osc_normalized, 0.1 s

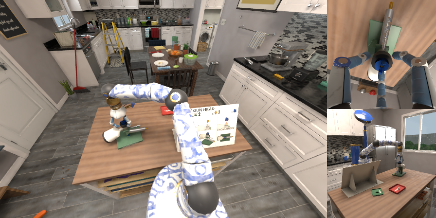R 492 318 180, 0 0 -100, -99 11 0, 58, tips 0 -37 146, 32 19 146, -32 18 147. Base. Head -10 45. Camera 20 137 744, 70 -12 -71, -17 -98 0

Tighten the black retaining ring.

[0.005, 0.003, 0.000, 0.000, 0.000, 0.341, 0.18, 0.000, 0.000, 0.000, 0.000, 0.000, 0.000, 0.000, 0.000, 0.000, 0.000, 0.000, 0.000, 0.000, 0.000]
